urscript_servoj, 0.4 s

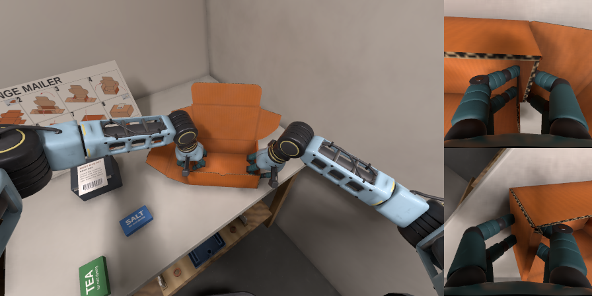R joints 36 46 -47 111 54 -79 -32, 490 -162 37, 28 23 -93, 14 95 27, 6, tips 18 -10 126, 19 11 128, -19 13 128, -19 -8 126. L joints 88 19 -107 81 78 -64 -31, 550 51 28, 24 -3 -97, 13 99 0, 0, tips 18 11 128, 19 -3 127, -19 -6 126, -19 7 127. Torso joints 648. Base. Head -6 48. Camera 128 -7 567, 67 -7 -74, -10 -100 0
servoj([0.6316, 0.8045, -0.8156, 1.9303, 0.9450, -1.3829, -0.5639]) # right
rq_move(242) # right
set_thumb([0.018, -0.010, 0.126]) # right
set_index([0.019, 0.011, 0.128]) # right
set_middle([-0.019, 0.013, 0.128]) # right
set_ring([-0.019, -0.008, 0.126]) # right
servoj([1.5274, 0.3326, -1.8728, 1.4126, 1.3570, -1.1154, -0.5337]) # left
rq_move(255) # left
set_thumb([0.018, 0.011, 0.128]) # left
set_index([0.019, -0.003, 0.127]) # left
set_middle([-0.019, -0.006, 0.126]) # left
set_ring([-0.019, 0.007, 0.127]) # left
set_torso([0.648])
set_base([0.000, 0.000, 0.0000])
set_head([-0.0987, 0.8388])

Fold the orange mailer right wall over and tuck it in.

servoj([0.6245, 0.8034, -0.8180, 1.9192, 0.9464, -1.3727, -0.5697]) # right
rq_move(254) # right
set_thumb([0.019, 0.001, 0.122]) # right
set_index([0.019, -0.016, 0.110]) # right
set_middle([-0.019, -0.017, 0.108]) # right
set_ring([-0.019, 0.009, 0.117]) # right
servoj([1.5281, 0.3341, -1.8719, 1.4157, 1.3529, -1.1142, -0.5308]) # left
rq_move(254) # left
set_thumb([0.019, 0.001, 0.124]) # left
set_index([0.019, 0.012, 0.118]) # left
set_middle([-0.019, 0.011, 0.118]) # left
set_ring([-0.019, -0.011, 0.118]) # left
set_base([0.000, 0.000, 0.0001])
set_head([-0.0998, 0.8380])
